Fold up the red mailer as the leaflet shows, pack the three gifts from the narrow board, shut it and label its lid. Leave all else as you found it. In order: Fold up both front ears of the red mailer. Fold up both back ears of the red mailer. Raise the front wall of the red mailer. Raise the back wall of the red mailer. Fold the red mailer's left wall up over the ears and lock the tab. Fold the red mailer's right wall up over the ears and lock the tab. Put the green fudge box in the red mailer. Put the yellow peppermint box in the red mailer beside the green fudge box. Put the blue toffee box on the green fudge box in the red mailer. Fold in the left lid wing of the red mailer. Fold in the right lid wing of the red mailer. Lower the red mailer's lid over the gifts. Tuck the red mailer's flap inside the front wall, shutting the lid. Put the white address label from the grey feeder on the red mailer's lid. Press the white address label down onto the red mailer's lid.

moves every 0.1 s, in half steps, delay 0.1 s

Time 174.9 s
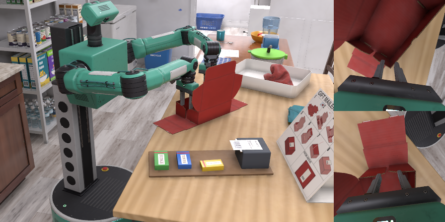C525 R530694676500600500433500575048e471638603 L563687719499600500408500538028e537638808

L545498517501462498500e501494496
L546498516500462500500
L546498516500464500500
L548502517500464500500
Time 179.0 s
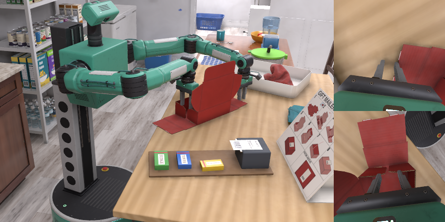C525 R530694676500600500433500574048e471638603 L610710738501600500424501435028e540648800

L482460484
L474458478e498478496
L473460476
L492472491
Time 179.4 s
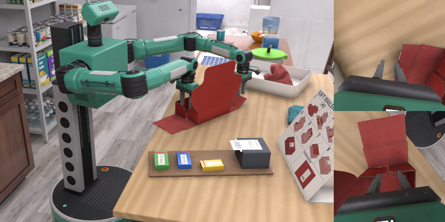C525 R530694676500600500433500574048e471638603 L607702736501600500424501435028e540644801

L516498512
L529542525
L527574524
L516560515
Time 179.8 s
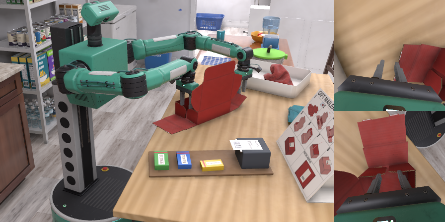C525 R529694676500600500433500575048e471638603 L609702737500600500423500436030e540645800

L506522505
hold
hold
L489500491
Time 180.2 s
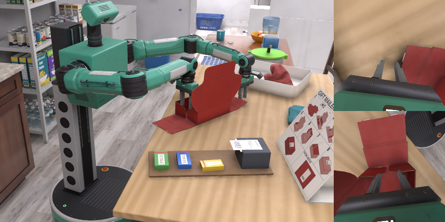C525 R530694676500600500433500575048e471638603 L612710739500600500424500436030e541649800

L479496484499500502500
L473464479491500511500e498484496
L470430474482500519508
L465424467478502526500
